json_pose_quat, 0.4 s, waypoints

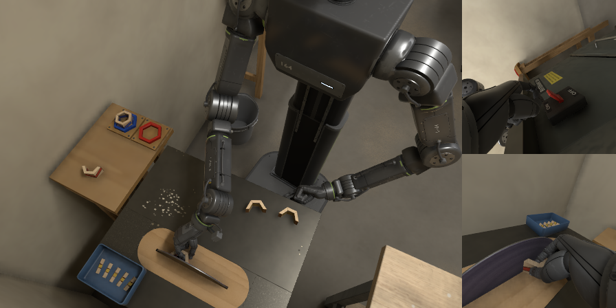R 620 -52 927, 40 30 -87, 66 -75 5, 0, tips 14 32 105, 14 48 105, 5 38 53, -8 36 47, -18 35 43. L 272 122 820, 96 -14 -26, 14 99 0, 0, tips 28 -65 79, 24 -92 102, 4 -33 53, -8 -31 49, -19 -31 46. Base. Camera 691 181 1878, -39 -30 -87, -58 81 -2
{"right": {"position": [0.620, -0.052, 0.927], "rotation": [0.070, -0.901, -0.347, -0.250], "gripper": 0.000, "thumb": [0.014, 0.032, 0.105], "index": [0.014, 0.048, 0.105], "middle": [0.005, 0.038, 0.053], "ring": [-0.008, 0.036, 0.047], "little": [-0.018, 0.035, 0.043]}, "left": {"position": [0.272, 0.122, 0.820], "rotation": [0.605, 0.056, 0.793, -0.043], "gripper": 0.000, "thumb": [0.028, -0.065, 0.079], "index": [0.024, -0.092, 0.102], "middle": [0.004, -0.033, 0.053], "ring": [-0.008, -0.031, 0.049], "little": [-0.019, -0.031, 0.046]}, "base": [0.000, 0.000, 0.000]}

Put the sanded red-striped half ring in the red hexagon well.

{"right": {"position": [0.601, -0.053, 0.935], "rotation": [0.065, -0.908, -0.330, -0.250], "thumb": [0.014, 0.045, 0.100], "index": [0.016, 0.035, 0.100]}, "left": {"rotation": [0.605, 0.056, 0.793, -0.042], "thumb": [0.028, -0.066, 0.079], "ring": [-0.008, -0.032, 0.049], "little": [-0.018, -0.031, 0.046]}}
